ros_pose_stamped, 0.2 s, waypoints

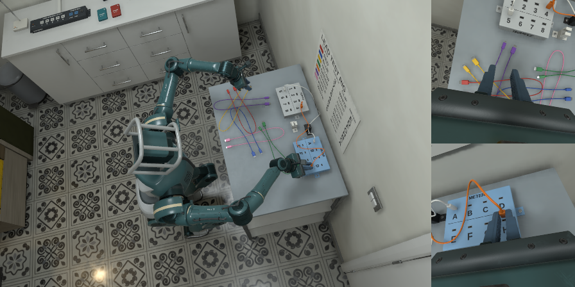R 709 -112 73, 76 1 -65, 0 -100 -2, 11. L 523 357 175, 45 0 -89, 0 -100 1, 29. Base. Camera 402 -608 1699, -7 41 -91, 97 -19 -16
right_pose: {position: {x: 0.7088, y: -0.1122, z: 0.0728}, orientation: {x: -0.909, y: 0.003, z: -0.418, w: 0.008}}
right_gripper: {position: 0.0108}
left_pose: {position: {x: 0.5230, y: 0.3566, z: 0.1748}, orientation: {x: 0.973, y: 0.001, z: 0.229, w: 0.003}}
left_gripper: {position: 0.0291}
base: {forward: 0.0000, left: 0.0000, turn_left: 0.000}

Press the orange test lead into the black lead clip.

right_pose: {position: {x: 0.7088, y: -0.1129, z: 0.0718}, orientation: {x: -0.909, y: 0.003, z: -0.418, w: 0.008}}
right_gripper: {position: 0.0000}
left_pose: {position: {x: 0.5238, y: 0.3566, z: 0.1738}, orientation: {x: 0.973, y: 0.000, z: 0.229, w: 0.005}}
base: {forward: 0.0000, left: 0.0003, turn_left: 0.000}
